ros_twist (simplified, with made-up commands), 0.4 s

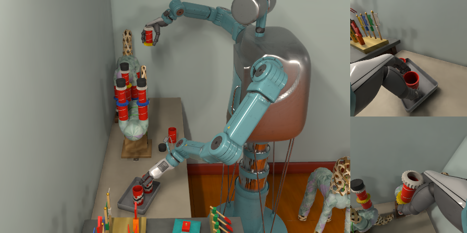R 518 -387 492, 27 39 -88, 82 -57 0, 46, tips 15 15 124, 21 76 125, 4 77 125. L 512 194 70, 47 -32 -82, -57 -82 0, 60, tips 15 -10 125, 21 -85 126, 4 -85 126. Base. Camera 411 1487 1133, -1 -87 -50, -100 1 0

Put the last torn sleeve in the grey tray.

right_twist: {linear: {x: 0.000, y: 0.000, z: 0.000}, angular: {x: 0.00, y: 0.00, z: 0.00}}
right_gripper: {position: 0.032}
right_thumb: {thumb_x: 0.000, thumb_y: 0.000, thumb_z: 0.000}
right_index: {index_x: 0.000, index_y: 0.000, index_z: 0.000}
right_middle: {middle_x: 0.000, middle_y: 0.000, middle_z: 0.000}
left_twist: {linear: {x: -0.051, y: -0.063, z: 0.103}, angular: {x: 0.00, y: 0.00, z: -0.29}}
left_gripper: {position: 0.057}
left_thumb: {thumb_x: 0.000, thumb_y: 0.006, thumb_z: 0.000}
left_index: {index_x: 0.000, index_y: 0.000, index_z: -0.002}
left_middle: {middle_x: 0.000, middle_y: 0.002, middle_z: 0.000}
cmd_vel: {linear: {x: 0.000, y: 0.000}, angular: {z: 0.000}}
